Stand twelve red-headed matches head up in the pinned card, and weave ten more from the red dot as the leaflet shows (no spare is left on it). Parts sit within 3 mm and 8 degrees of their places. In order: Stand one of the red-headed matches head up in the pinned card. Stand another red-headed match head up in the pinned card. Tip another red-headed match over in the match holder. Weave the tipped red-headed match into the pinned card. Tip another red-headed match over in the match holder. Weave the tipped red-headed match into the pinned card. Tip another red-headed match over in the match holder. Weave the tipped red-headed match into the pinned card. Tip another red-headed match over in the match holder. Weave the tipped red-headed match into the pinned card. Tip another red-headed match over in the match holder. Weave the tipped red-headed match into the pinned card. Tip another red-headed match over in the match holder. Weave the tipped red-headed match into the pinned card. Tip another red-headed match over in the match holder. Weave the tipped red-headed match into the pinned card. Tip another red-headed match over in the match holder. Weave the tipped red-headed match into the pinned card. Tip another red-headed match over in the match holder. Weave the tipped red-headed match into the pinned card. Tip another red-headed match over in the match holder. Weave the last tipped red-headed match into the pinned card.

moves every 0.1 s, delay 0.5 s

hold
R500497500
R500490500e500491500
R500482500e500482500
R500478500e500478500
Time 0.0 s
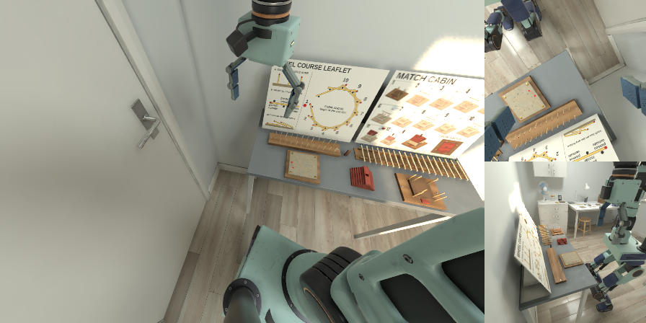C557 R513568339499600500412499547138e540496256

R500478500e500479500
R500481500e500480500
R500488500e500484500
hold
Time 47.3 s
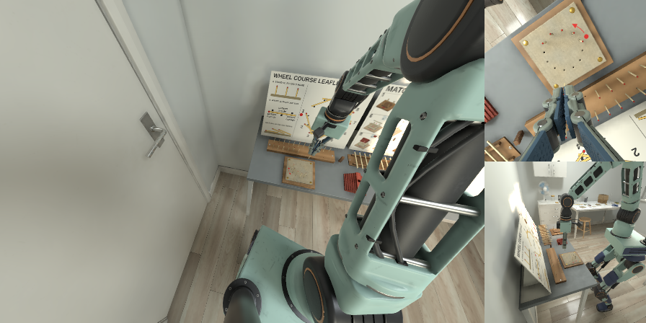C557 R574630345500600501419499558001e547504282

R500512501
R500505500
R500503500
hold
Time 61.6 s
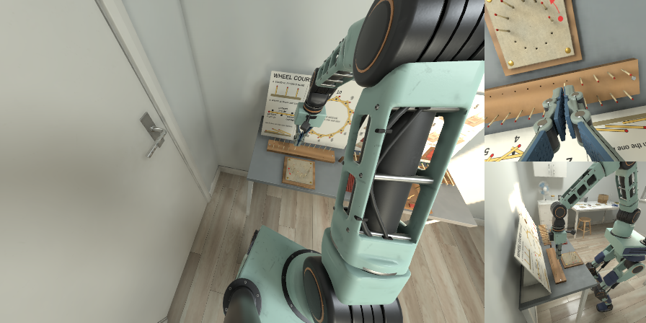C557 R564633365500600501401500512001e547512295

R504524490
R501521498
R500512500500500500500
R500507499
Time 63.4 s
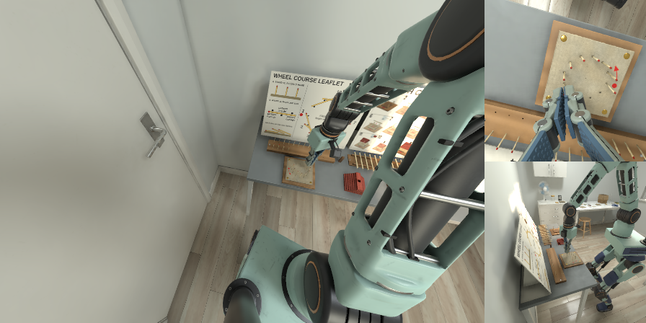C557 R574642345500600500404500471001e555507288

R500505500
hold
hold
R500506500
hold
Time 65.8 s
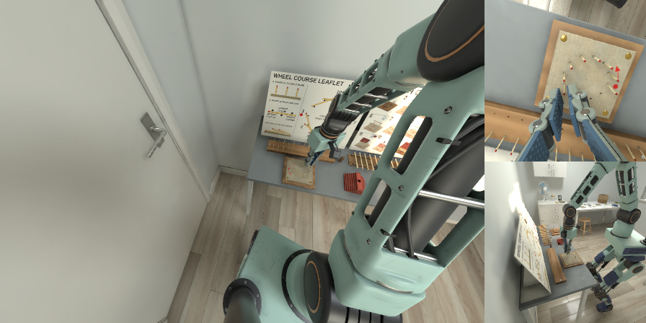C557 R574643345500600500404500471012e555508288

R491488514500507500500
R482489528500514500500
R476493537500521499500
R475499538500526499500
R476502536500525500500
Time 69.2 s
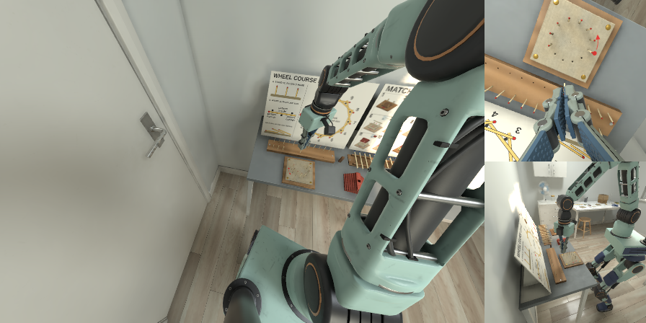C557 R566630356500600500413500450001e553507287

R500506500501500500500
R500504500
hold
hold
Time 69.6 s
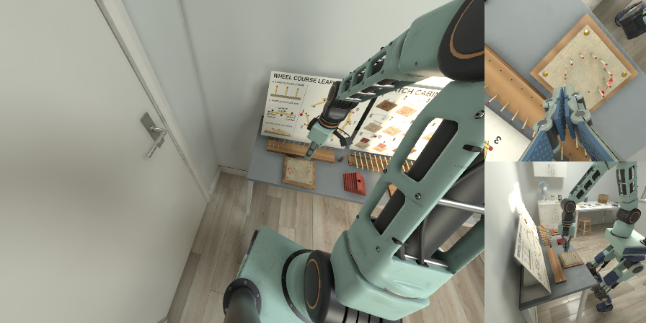C557 R571638348500600499432499427001e557507287

hold
R499501500
R499502500e496501502
R500503499
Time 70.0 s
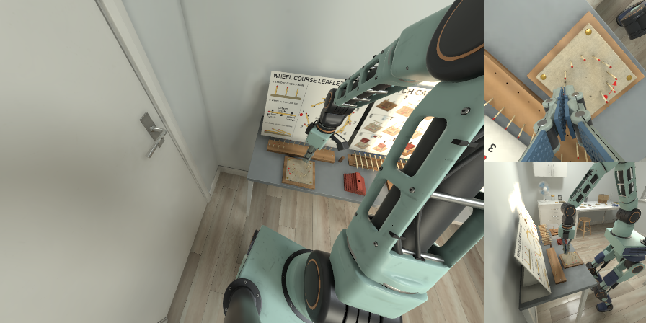C557 R571641348500600500432500427001e558508288

R500503500
hold
hold
hold
R500502500
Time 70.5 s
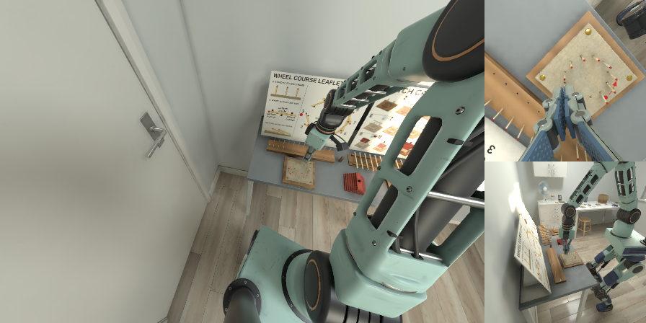C557 R571641348500600500432500427001e557508288

R500504500
R500505500
R500504500
hold
R500503500
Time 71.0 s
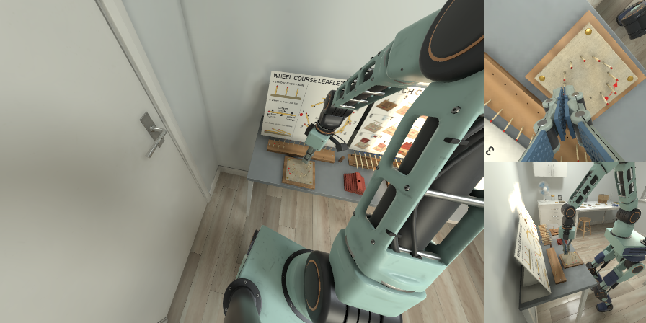C557 R571642348500600500432500427001e557509289

hold
hold
R500500500
hold
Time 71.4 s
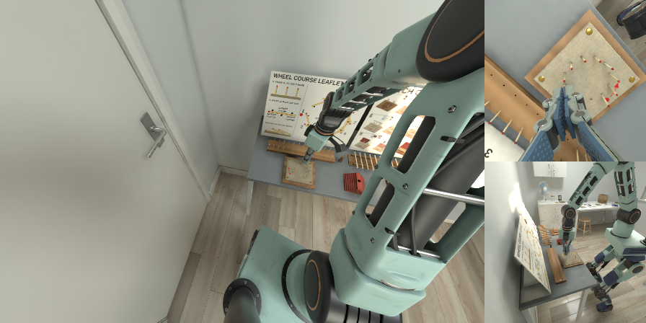C557 R571643348500600500432500427001e557509290

hold
hold
R500500500500500500510
R500500500500500500506
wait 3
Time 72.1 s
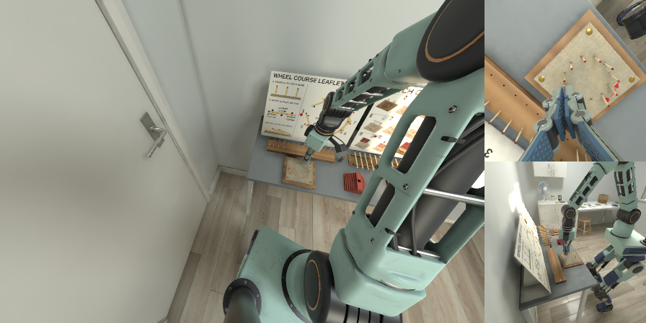C557 R571643348500600500432500427001e557509290

hold
R499492501
R496485504500503500500
R486486516500517500500
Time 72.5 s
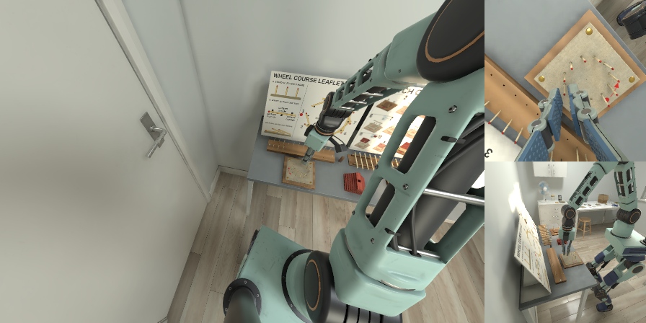C557 R571643348500600500432500427012e557509290

R477492527500532500500
R474497531500541500500
R476499529501543500500
R476501528501543500500
R476503527500540500500
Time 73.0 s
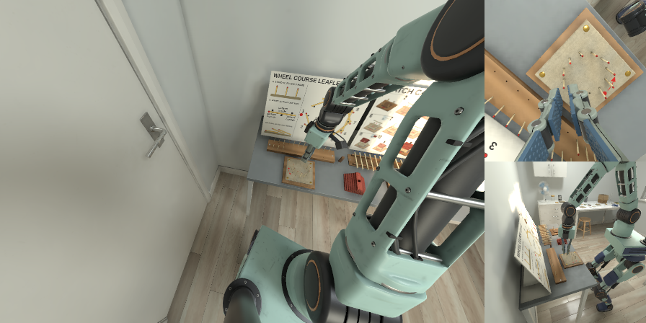C557 R568639351500600500424500435012e555508289

R482509521500528500500
R487515515501516500500
R493516508501508500500
R497512502501502500500
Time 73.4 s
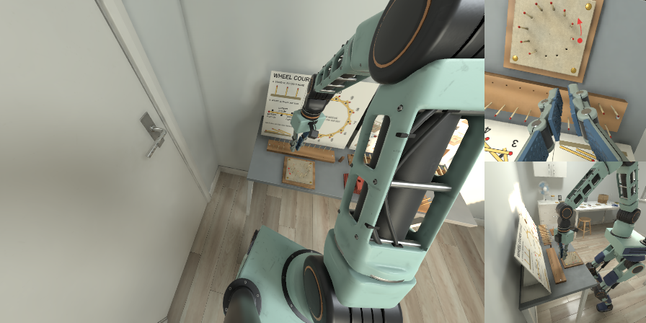C557 R558638363500600500401500485012e548511294

hold
hold
R501500500
hold
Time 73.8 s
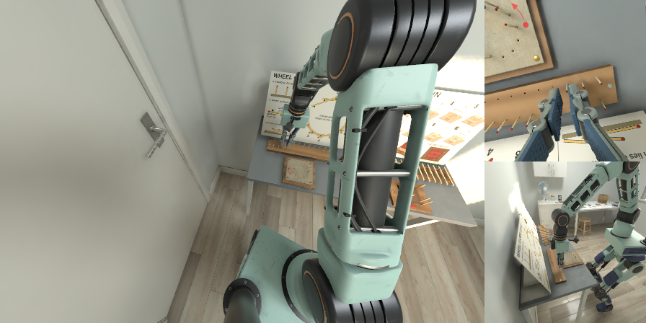C557 R551643371500600499403500522012e541519303

R500500500
hold
R500500500500500500488
R500500500
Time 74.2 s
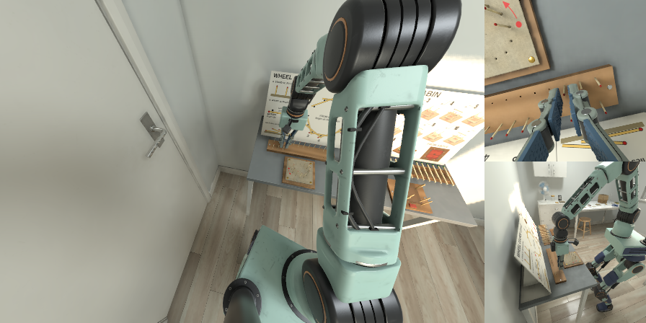C557 R551645371500600500403500522012e541519303

hold
hold
hold
hold
hold
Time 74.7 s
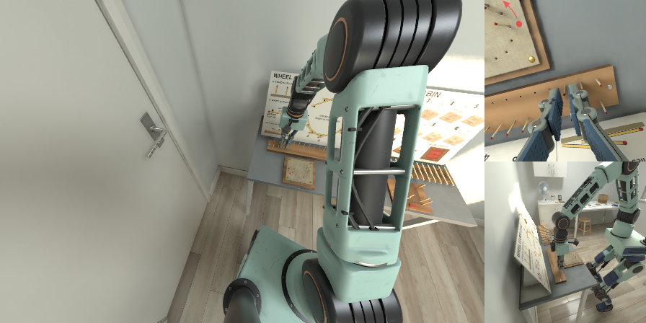C557 R551645371500600500403500522003e541519303

hold
R500491500
R500480500500498500500
R502470498500487500500
R504467495499475500500
R509474488499465500500
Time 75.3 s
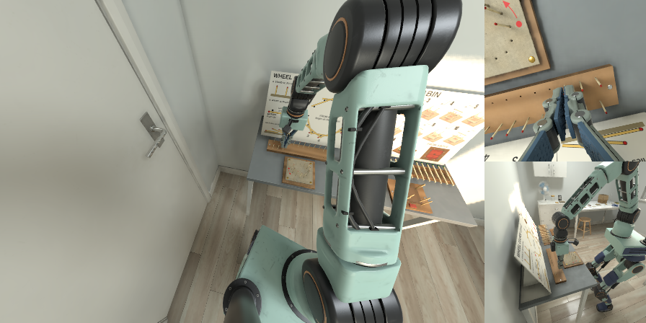C557 R551645371500600500403500522001e541519303

R513487482499458500500
R516496479499456500500
R516499479499456500500e513491487
R516500479499456500500e512492487
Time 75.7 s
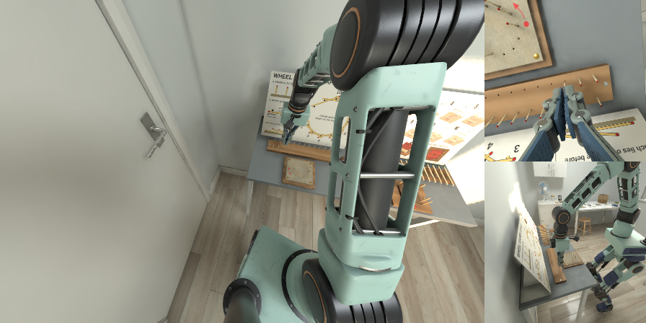C557 R551637371500600501401500514001e542515299

R516501479499456500500
R517504477499458500500
R517508478499463500500
R511517484499476500500
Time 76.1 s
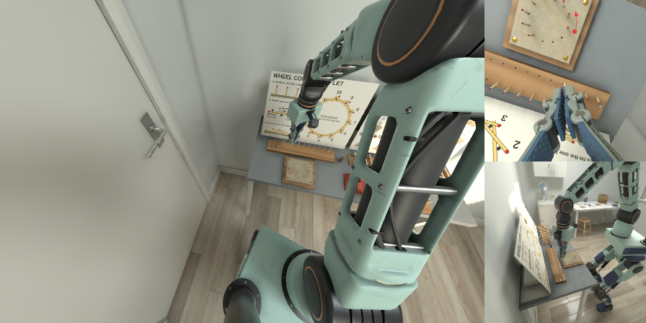C557 R557630363500600500415500448001e550508290

R504523494500490500500
R501520498
R500512500
R500507499500500500500
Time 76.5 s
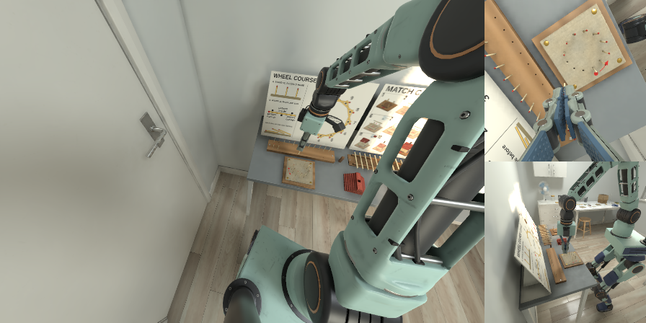C557 R565631353500600500463500407001e556506284

R500504500
hold
hold
hold
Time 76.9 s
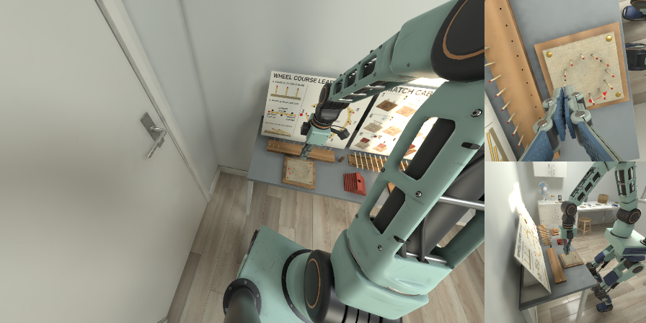C557 R567639350500600500478500402001e558508288

R500501500
R500503499
R500504499
R500503500
hold
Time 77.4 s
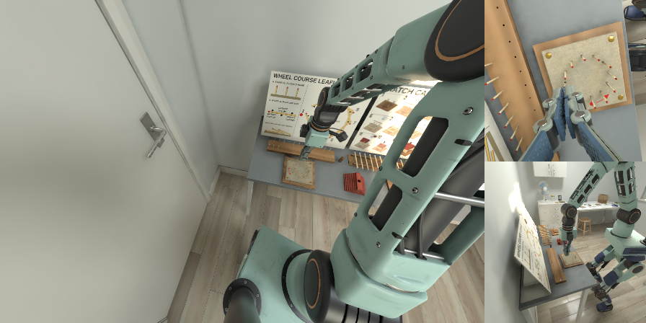C557 R567640350500600500478500402001e558508288

R500501500
hold
hold
R500502500
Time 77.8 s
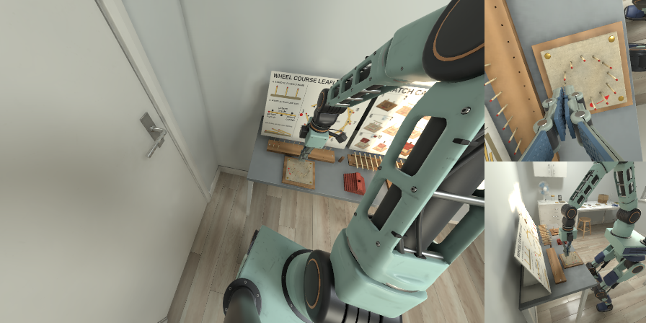C557 R567642350500600500478500402001e558509289

R500504500
R500505500
R500505500
hold
hold
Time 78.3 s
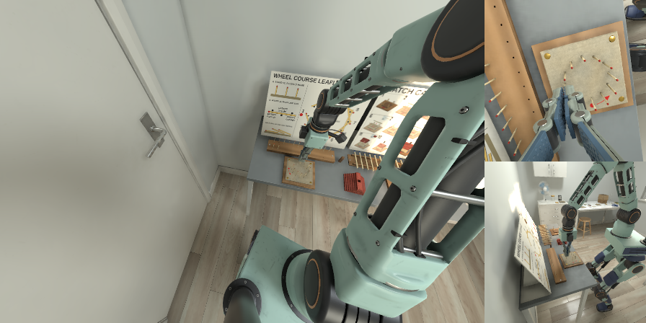C557 R567642350500600500478500402001e558509289

R500500500
hold
hold
hold
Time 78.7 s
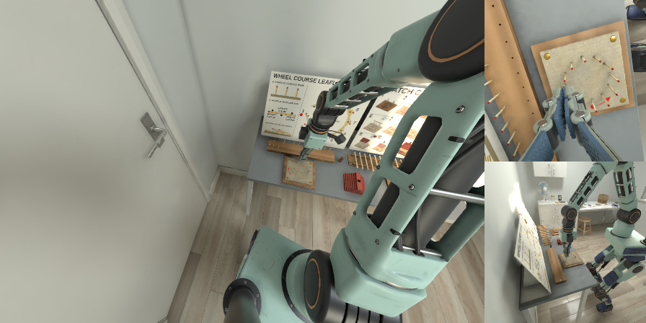C557 R567643350500600500478500402001e558509290

R500500501500500500510
R500500501500500500506
hold
hold
hold
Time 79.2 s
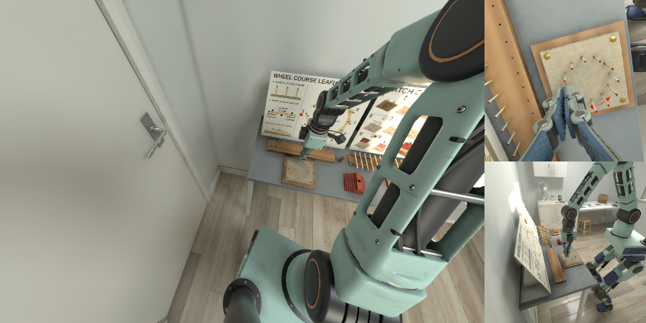C557 R567643350500600500478500402001e558509290

hold
R499494500
R497488502500502500500
R490487510500515500500
R483491518500529500500
R480495522500537500500
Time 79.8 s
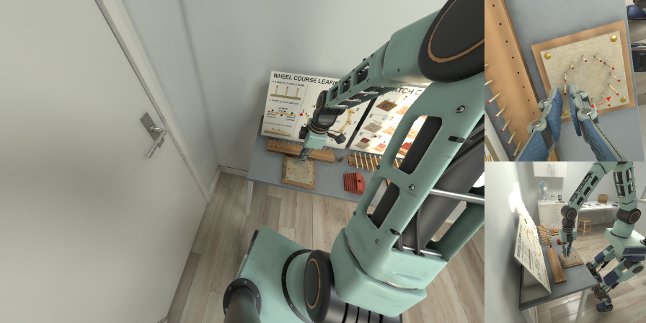C557 R567643350500600500478500402012e558509290

R482498520501541500500
R483500518501542500500
R484500517501542500500
R485500517500542500500
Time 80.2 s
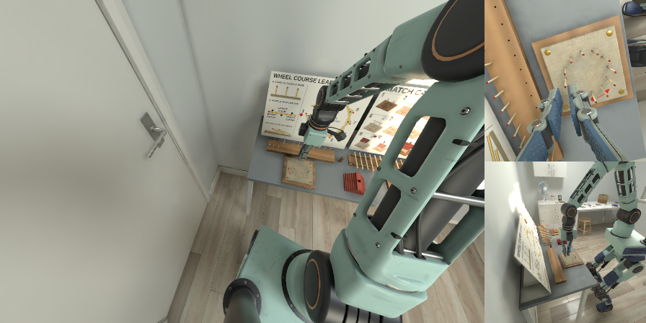C557 R564639353500600500463500407012e555509290

R484500517500542500500
R484502517501538500500
R484504517501534500500
R487510513501524500500
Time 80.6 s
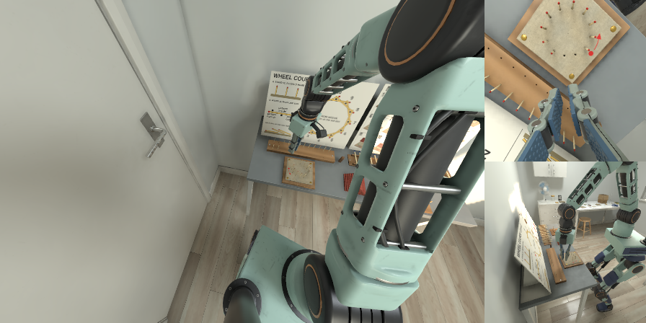C557 R556638361500600500420500440012e549511294

R491515509501513500500
R495515504500506500500
R499510501
R500505500
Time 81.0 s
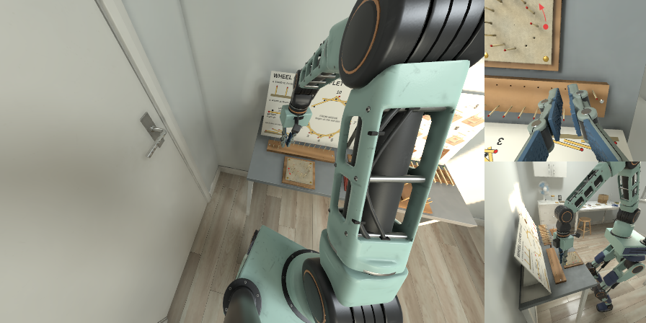C557 R549638368500600500400500497012e541515299

Re496500500
hold
hold
R501500500500500500488
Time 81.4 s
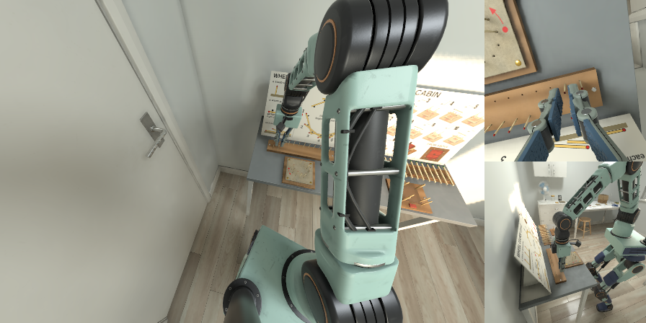C557 R545644372500600499403500523012e537520304

hold
hold
hold
hold
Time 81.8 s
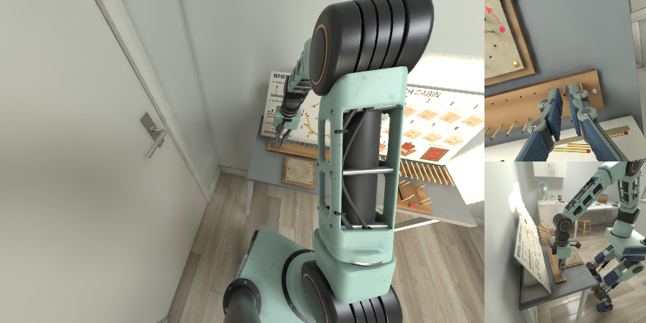C557 R545645372500600500403500522012e536520304

hold
hold
hold
R500491500
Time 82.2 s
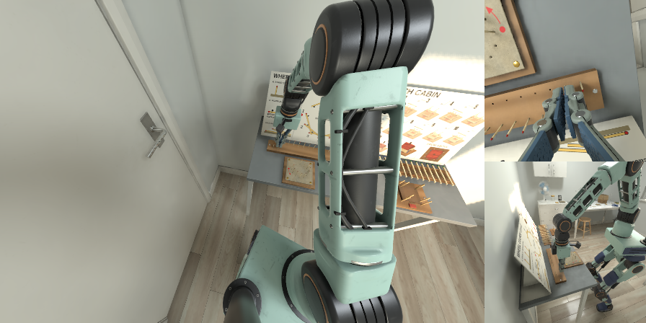C557 R545645372500600500403500522002e536520304

R500481500500501500500
R502470497501509500500
R506464493501519500500
R514474481500529500500
R523487472499538500500
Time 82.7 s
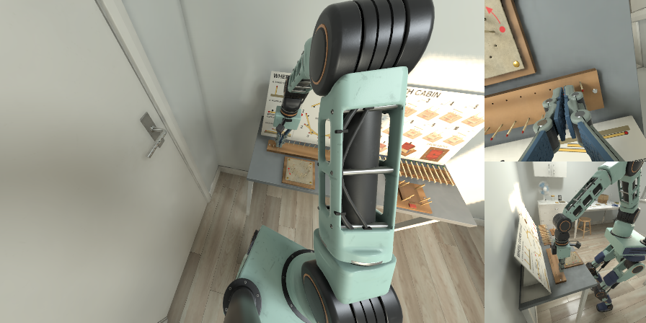C557 R545645372500600500403500522001e536520304

R525497468499542500500
R525500467499542500500
R524505469500537500500
R522510472500529500500
